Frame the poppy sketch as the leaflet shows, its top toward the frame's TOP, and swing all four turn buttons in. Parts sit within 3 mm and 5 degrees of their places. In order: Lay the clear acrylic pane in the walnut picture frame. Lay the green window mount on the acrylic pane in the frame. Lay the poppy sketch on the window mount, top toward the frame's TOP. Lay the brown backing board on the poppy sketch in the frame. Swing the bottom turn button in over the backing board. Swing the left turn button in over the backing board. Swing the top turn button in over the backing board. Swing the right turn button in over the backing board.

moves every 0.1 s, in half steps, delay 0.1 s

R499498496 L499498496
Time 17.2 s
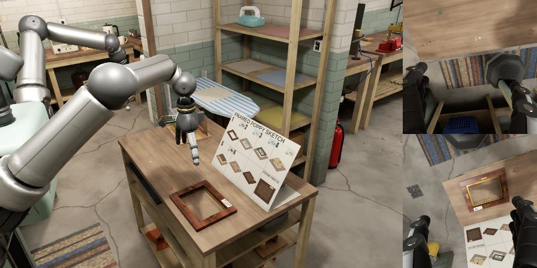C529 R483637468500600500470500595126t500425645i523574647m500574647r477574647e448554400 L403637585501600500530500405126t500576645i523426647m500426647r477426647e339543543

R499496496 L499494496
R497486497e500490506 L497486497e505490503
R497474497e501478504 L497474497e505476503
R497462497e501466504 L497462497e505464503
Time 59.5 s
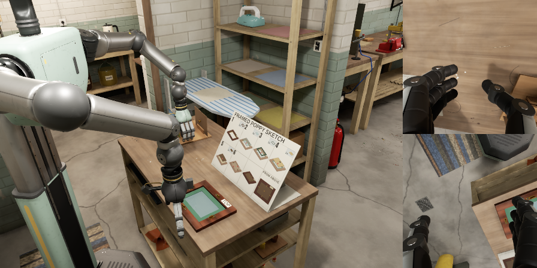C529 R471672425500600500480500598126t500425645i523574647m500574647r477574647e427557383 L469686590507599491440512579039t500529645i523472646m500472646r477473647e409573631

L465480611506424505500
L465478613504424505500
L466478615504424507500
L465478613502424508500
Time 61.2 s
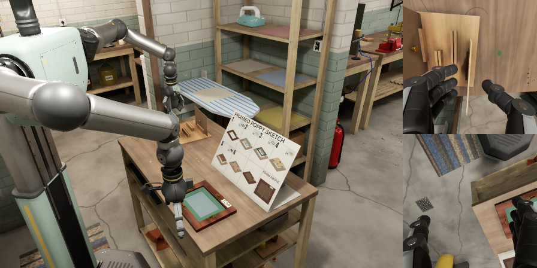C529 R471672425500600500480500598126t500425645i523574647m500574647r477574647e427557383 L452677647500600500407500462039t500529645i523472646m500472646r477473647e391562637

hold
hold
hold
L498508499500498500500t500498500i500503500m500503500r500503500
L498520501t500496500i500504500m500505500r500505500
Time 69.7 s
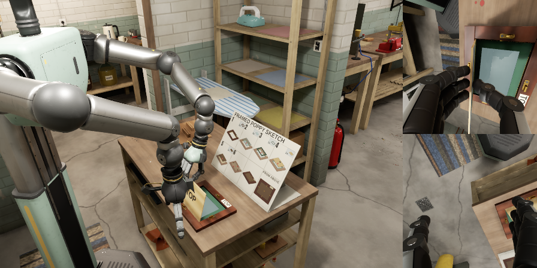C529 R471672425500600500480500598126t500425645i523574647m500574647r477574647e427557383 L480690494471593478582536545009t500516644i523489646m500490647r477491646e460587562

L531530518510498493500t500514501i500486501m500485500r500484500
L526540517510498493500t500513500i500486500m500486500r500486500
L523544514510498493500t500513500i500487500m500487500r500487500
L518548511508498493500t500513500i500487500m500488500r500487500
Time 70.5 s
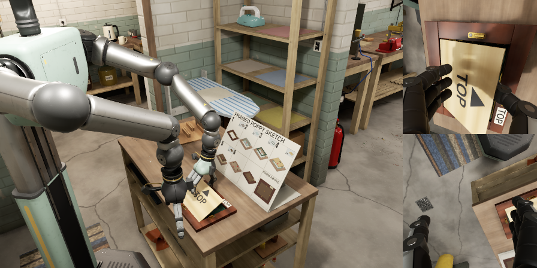C529 R471672425500600500480500598126t500425645i523574647m500574647r477574647e427557383 L489708499477596487583526549063t500542645i523462647m500462647r477462646e458596548

L511508509t500503500
L516500512t500501500
L519498513
L517498514t500499500
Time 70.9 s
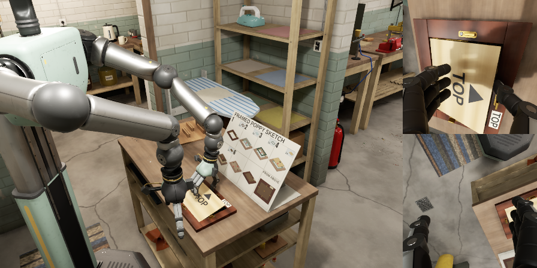C529 R471672425500600500480500598126t500425645i523574647m500574647r477574647e427557383 L492710500477596487583526549066t500545645i523462647m500461647r477461646e457597545

L511496509
L504496505t500498500
Lt500497500
Lt500497500
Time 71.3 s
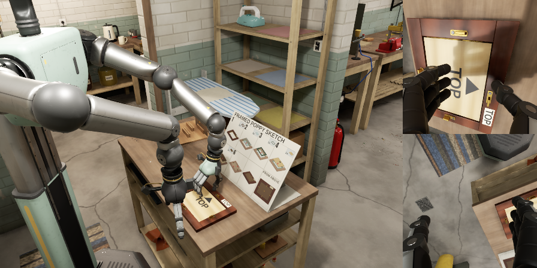C529 R471672425500600500480500598126t500425645i523574647m500574647r477574647e427557383 L495710502477597487583526549063t500542645i523462647m500461647r477461646e457597543

hold
hold
hold
Lt500499500
L495498504
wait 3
L494482502t500497500i500503500m500503500r500503500
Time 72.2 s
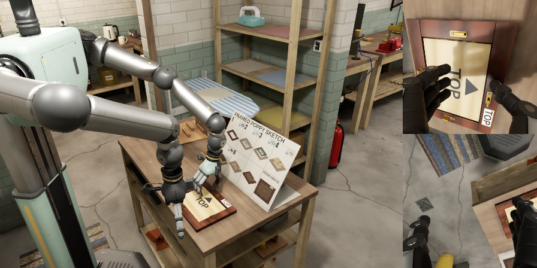C529 R471672425500600500480500598126t500425645i523574647m500574647r477574647e427557383 L495710502478597487583526549062t500541645i523462647m500461647r477461646e457597543

L495466506t500493500i500507500m500507500r500507500
L497452518t500490500i500510500m500510500r500510500
L495444537t500498500i500501500m500501500r500501500
L494440569t500491498i500504499m500504499r500504499
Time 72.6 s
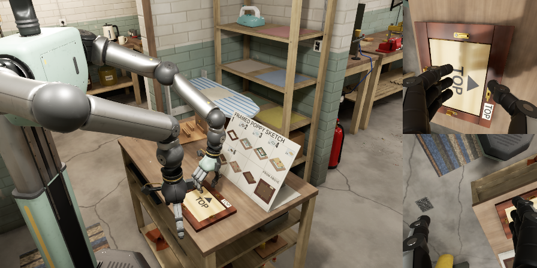C529 R471672424500600500480500598126t500425645i523574647m500574647r477574647e427557383 L494702504478597487583526549050t500535645i523468647m500468647r477468646e460591554

L492442597502502499500t500498500i500502500m500502500r500502500
L493442607501502498500t500495500i500505500m500505500r500505500e495452600
L491442609501502498500t500499500i500501500m500501500r500500501e487450596
L490442612503502497500t500491498i500504499m500504499r500504499
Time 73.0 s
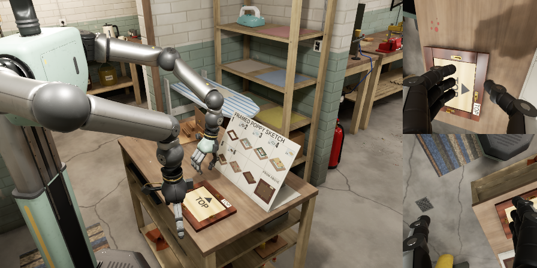C529 R471672425499600500480500598126t500425645i523574647m500574647r477574647e427557383 L493690525480597488584524549043t500531645i523471646m500471646r477471646e458580578

L491448609503504495500t500499500i500501500m500501500r500501500
L493452613503504495500t500497500i500502500m500501500r500502500
L491460614503504497500t500493499i500504500m500504500r500504500
L491466616503504495500t500500501i500500501m500500501r500500501
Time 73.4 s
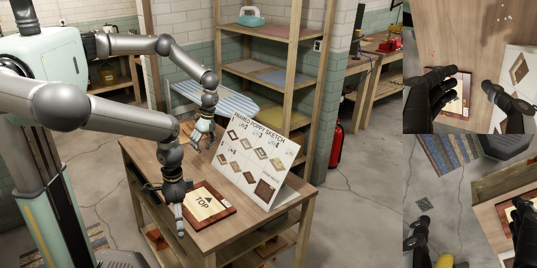C529 R471672425500600500480500598126t500425645i523574647m500574647r477574647e427557383 L492679550483598490586520547038t500528644i523473646m500472646r477472646e451572597

L492474617503502495500t500502501
L493480621505502494500i500498500r500499500
L492486619505504494500i500499500e462478545
L492490617503504495500
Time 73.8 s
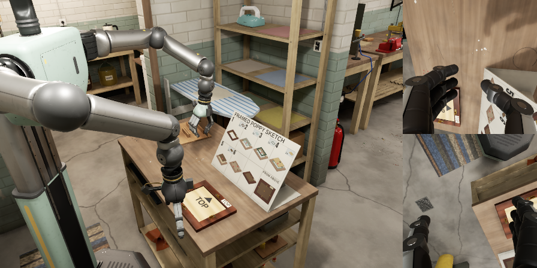C529 R471672425500600500480500598126t500425645i523574647m500574647r477574647e427557383 L491674576487599493588515546038t500528645i523473647m500472647r477473647e441567611

L491496620503504495500
L491502620505504494500
L493502621505502494500
L493502621503502495500
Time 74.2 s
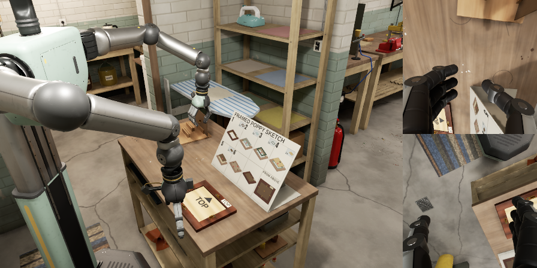C529 R471672425500600500480500598126t500425645i523574647m500574647r477574647e427557383 L490674602490599495590511543039t500528645i523473647m500472647r477473646e432567619

L491502620502504493500
L490502618504504493500
L491504620505502494500
L493504621505502494500
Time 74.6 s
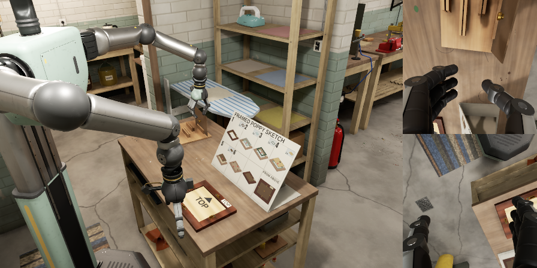C529 R471672425500600500480500598126t500425645i523574647m500574647r477574647e427557383 L488675629495600497591506541039t500529645i523473647m500472647r477473646e427568622

L492502619504504493500
L493502609502504493500
L493500594503502495500
L496498568
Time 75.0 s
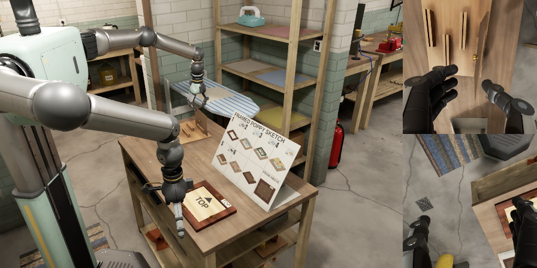C529 R471672425500600500480500598126t500425645i523574647m500574647r477574647e427557383 L487677654498600498592502539039t500529645i523473647m500472647r477473646e430572620

L496498541503502497500
L496498516
L495496504
hold
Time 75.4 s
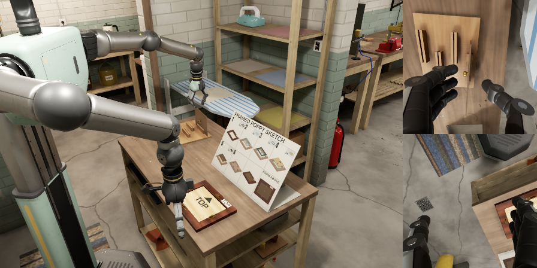C529 R471672425499600500480500598126t500425645i523574647m500574647r477574647e427557383 L487677662500600500592500538039t500529645i523473647m500472647r477473646e432574618

hold
hold
hold
L496498495
L497496490
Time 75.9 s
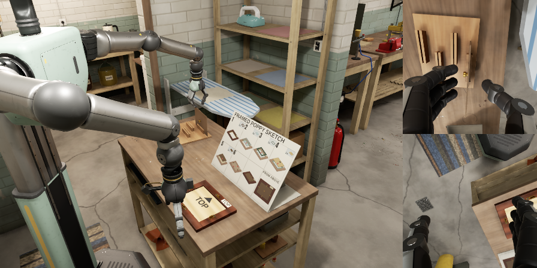C529 R471672425500600500480500598126t500425645i523574647m500574647r477574647e427557383 L487677663500600500592500538039t500529645i523473647m500472647r477473646e432574618

hold
hold
hold
L495508497500498500500t500498500i500502500m500502500r500501500
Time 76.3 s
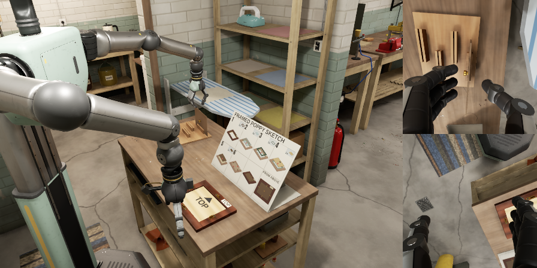C529 R471672425500600500480500598126t500425645i523574647m500574647r477574647e427557383 L487677662500600500592500538039t500529645i523473647m500472647r477473646e432574618

L493522498t500495500i500505500m500506500r500504500
L493536496i500505500
L494544495t500495500i500505500m500506499r500504500
L495538497t500495500i500505500m500506499r500504500
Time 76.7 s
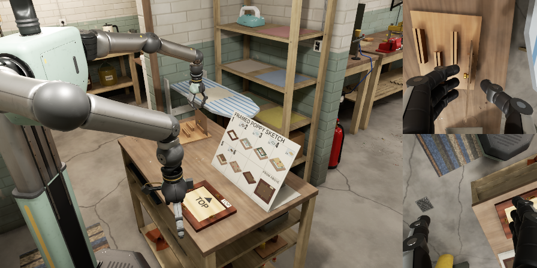C529 R471672425500600500480500598126t500425645i523574647m500574647r477574647e427557383 L487683662500600500592500539030t500525645i523477647m500477647r477476646e434580615

L495528497t500495500i500505500m500506500r500504500
L495512497t500495500i500505500r500504500
Lt500495500i500505500m500504500r500504500
Lt500495500i500505500m500505500r500504500
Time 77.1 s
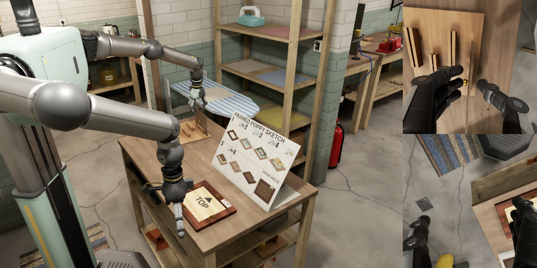C529 R471672425499600500480500598126t500425645i523574647m500574647r477574647e427557383 L487688662500600500592500539019t500520645i523482647m500483647r477480646e435584613

Lt500495500i500505500m500505500r500504500
Lt500495500i500505500m500505500r500504500
Lt500495500i500505500m500505500r500504500
Lt500495500i500505500m500505500r500504500
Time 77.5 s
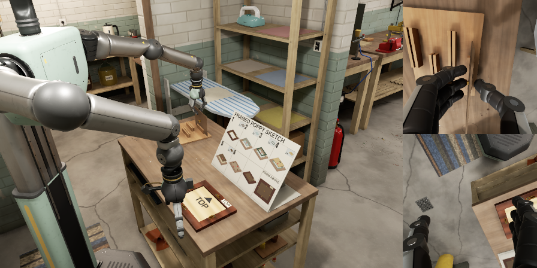C529 R471672425500600500480500598126t500425645i523574647m500574647r477574647e427557383 L486688662500600500592500539009t500515645i523487647m500488647r477485646e435583613

Lt500495500i500505500m500505500r500504500
Lt500495500i500506500m500506500r500504500
Lt500495500i500505500r500504500
Lt500500499i500501499m500501499r500504500
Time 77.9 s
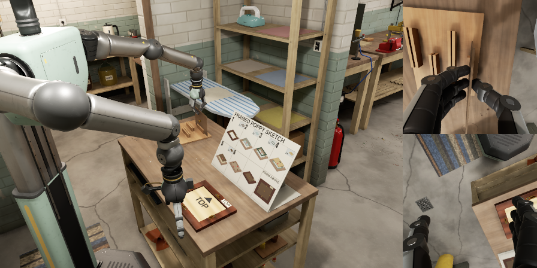C529 R471672425500600500480500598126t500425645i523574647m500574647r477574647e427557383 L487688662500600500592500539000t500510645i523492647m500492647r477489646e435583613

Lt500500499r500505500
Lr500505500
L497494497t500498499m500502499r500499500
L497482497t500491497i500504499m500505499r500502499
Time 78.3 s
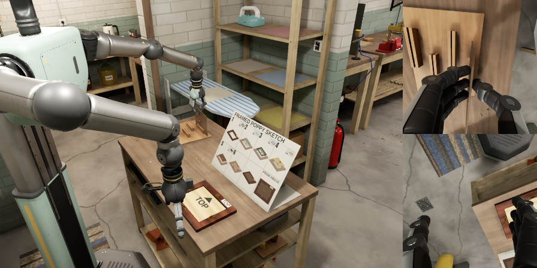C529 R471672425500600500480500598126t500425645i523574647m500574647r477574647e427557383 L487688662500600500592500539001t500511645i523492646m500493647r477493647e435583613

L497466497t500484493i500508497m500508497r500505497
L496444495t500480490i500511496m500511496r500509496
L498430486m500511495
L509436462r500509496
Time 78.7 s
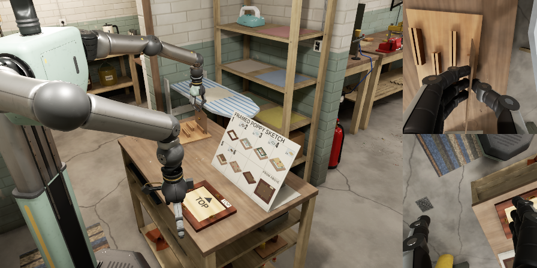C529 R471672425499600500480500598126t500425645i523574647m500574647r477574647e427557383 L487682662500600500592500539000t500509645i523493646m500493647r477493646e433578616

L520452435t500483491
L525462409
L519468390499500502500
L501480380
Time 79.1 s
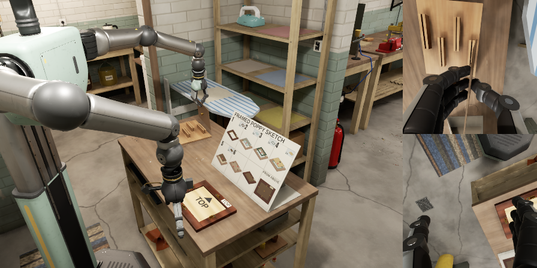C529 R471672425499600500480500598126t500425645i523574647m500574647r477574647e427557383 L492670646500600500592500539000t500509645i523494646m500493647r477493646e427567622

L480494379497502505500
L467502378
L465506379495502506500e500496500
L466506381495502506500
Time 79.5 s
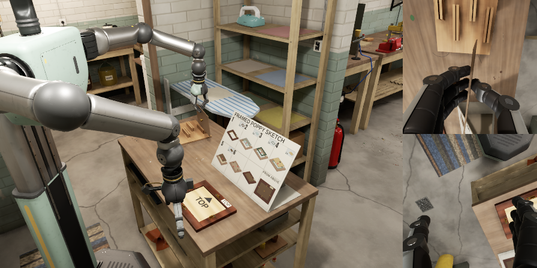C529 R471672425499600500480500598126t500425645i523574647m500574647r477574647e427557383 L488670620497600499592503538000t500509644i523494646m500493647r477493646e423566625

L467506376495504506500
L465506379497502505500
L465506379497502505500
L467506378497502505500e541502471
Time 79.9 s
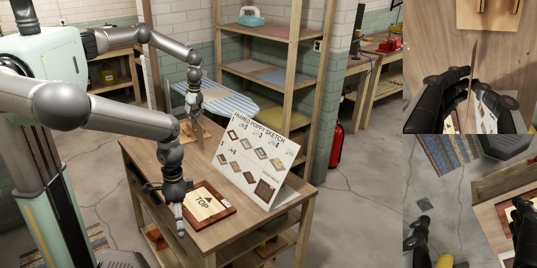C529 R471672425499600500480500598126t500425645i523574647m500574647r477574647e427557383 L481672594493600497593507537000t500509644i523494646m500493647r477493646e427567623

L468508382498502507500e549506462
L475506378495502506500e554512456
L480508379495502506500e558516449
L488506378497504505500e562514437
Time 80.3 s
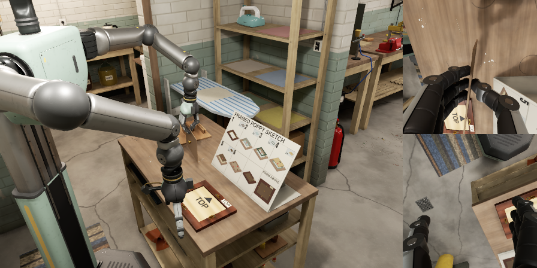C529 R471672425499600500480500598126t500425645i523574647m500574647r477574647e427557383 L475674568489599495593512535000t500509644i523494646m500493647r477493646e437569614

L494506378498504507500
L500508377496502507500i500511495
L506510377496502507500
L513510379495502506500
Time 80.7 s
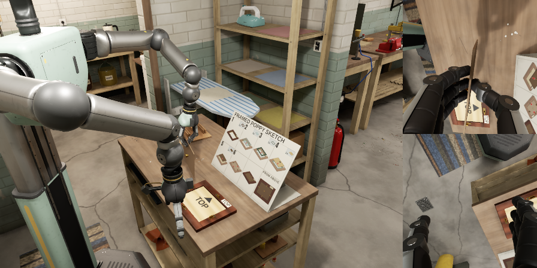C529 R471672425499600500480500598126t500425645i523574647m500574647r477574647e427557383 L475676541484598494593517533000t500509644i523494646m500493647r477493646e451573597

L520510379497504505500
L520510381498504507500e546516384
L521510378496502507500e540514377
L521508389497502505500
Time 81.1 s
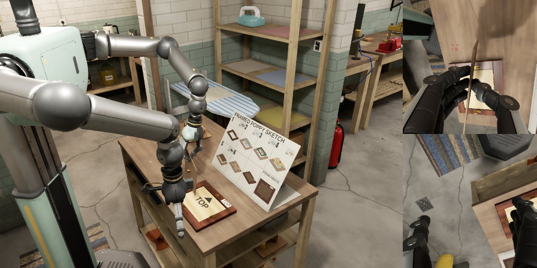C529 R471672425500600500480500598126t500425645i523574647m500574647r477574647e427557383 L479679515478597493593523530000t500509644i523494646m500493647r477493646e460577573

L517506405497502503500
L512504429497502503500
L506502458
L503500482
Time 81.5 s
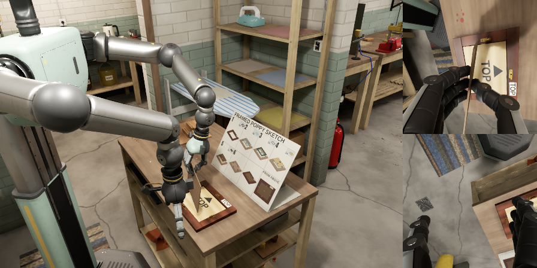C529 R471672424500600500480500598126t500425645i523574647m500574647r477574647e427557383 L483680496474596491592527528000t500509644i523494646m500493647r477493646e463579556

hold
hold
L497498503
L496500501
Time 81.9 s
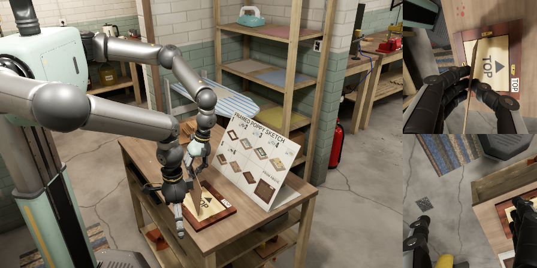C529 R471672425500600500480500598126t500425645i523574647m500574647r477574647e427557383 L483681494474596491592527528000t500509644i523494646m500493647r477493646e463579555

L496508501497498497500
L494518502496494495500
L492526502496494495500
L490530501497494497500
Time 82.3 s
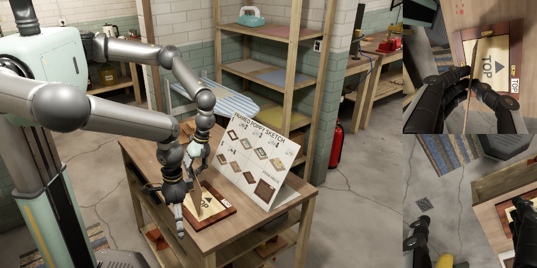C529 R471672424500600500480500598126t500425645i523574647m500574647r477574647e427557383 L483684494477597489592525530000t500509644i523494646m500493647r477493646e462582558

L484520496499488498500
L475506493500480500500
L472498490500476500500
L468498491500476500500
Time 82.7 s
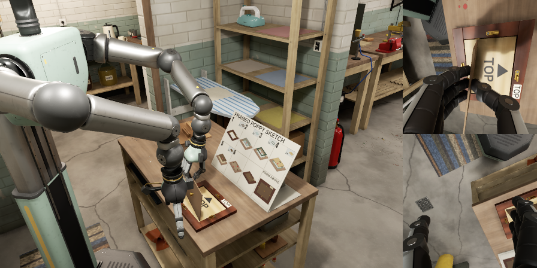C529 R471672424500600500480500598126t500425645i523574647m500574647r477574647e427557383 L479687493479597486588525540000t500509644i523494646m500493647r477493646e461585561

L474496491500480500500
L479498494498484501500t500484492
L489498497
hold
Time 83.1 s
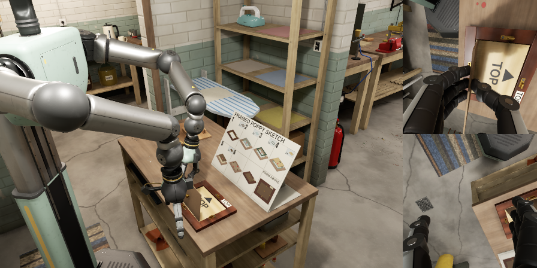C529 R471672425500600500480500598126t500425645i523574647m500574647r477574647e427557383 L475687491481597483582525552000t500509645i523494646m500494647r477493646e460587565

L498498501500500500500
hold
Lt500488494i500509496m500508496r500507497
L499498502t500496498i500503499m500503499r500502499
L504500505497500503500t500501500i500499500m500499500r500499500
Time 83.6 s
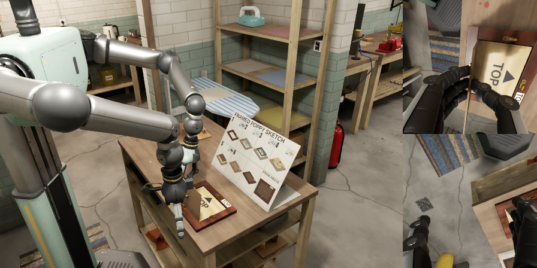C529 R471672425500600500480500598126t500425645i523574647m500574647r477574647e427557383 L475687491481597483582525552000t500509645i523494646m500493647r477493646e460587565

L506502506496500507500
L509502508495500512500i500499500m500499500r500499500
L513504509492500515500t500501500i500499500m500499500r500499500
L516506512491500513500t500503500i500497500m500497500r500497500
